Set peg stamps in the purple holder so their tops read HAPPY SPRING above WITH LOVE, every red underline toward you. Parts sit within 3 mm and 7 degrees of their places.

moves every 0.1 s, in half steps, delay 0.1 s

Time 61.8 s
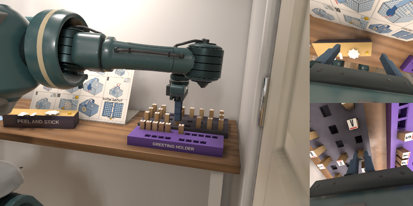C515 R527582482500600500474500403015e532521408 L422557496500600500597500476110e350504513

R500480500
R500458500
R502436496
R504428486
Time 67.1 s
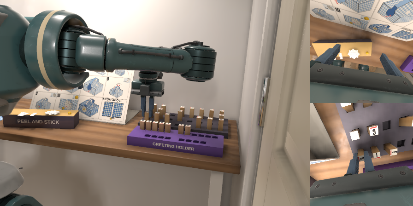C515 R499582490500600500597500474015e531523421 L422557496500600500597500476110e349504513

R500456500500498500500
R502436496500484500500
R510430491500466500500
R528446475499452499500
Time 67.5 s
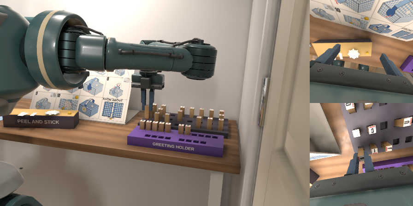C515 R500571489500600500598500483015e531520420 L422557496500600500597500476110e349504513

R546468456499444499500
R566486438500430500500
R579498426500414500500
R585502418500408500500
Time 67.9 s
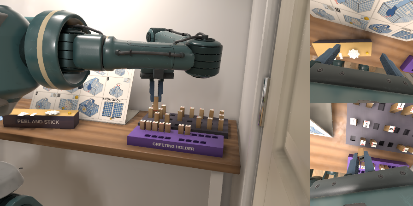C515 R509565481500600500598500521015e532518409 L422557496500600500597500476110e349504513

R585502418499408499500
R586504420500406497500
R582504424500408500500
R566506438500426500500
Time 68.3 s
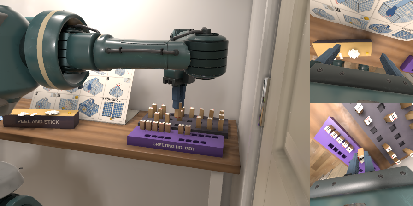C515 R527566463500600500562500579015e529515388 L422557496500600500597500476110e349504513

R546506459499450499500
R524504479499474499500
hold
hold
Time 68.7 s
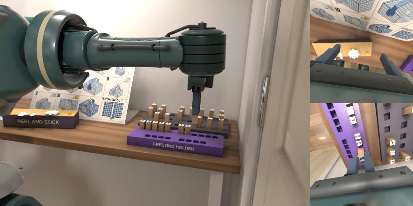C515 R538567453500600500527500596015e525513379 L422557496500600500597500476110e349504513

hold
hold
R500522497500498500500
R500544497
R501548499e501508499
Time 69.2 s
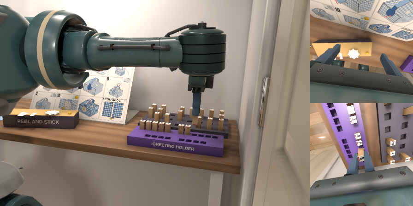C515 R538568453500600500526500597015e525513379 L422557496500600500597500476110e350504513

R500538500e501508501
R499532501
R500534500
R500528500
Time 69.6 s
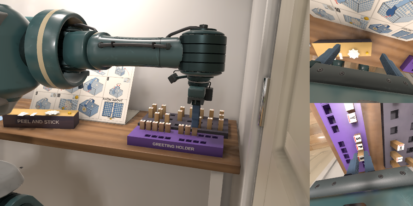C515 R538577452500600500526500597015e525514379 L422557496500600500597500476110e350504513

R500516500500500500513
R500508500
hold
hold
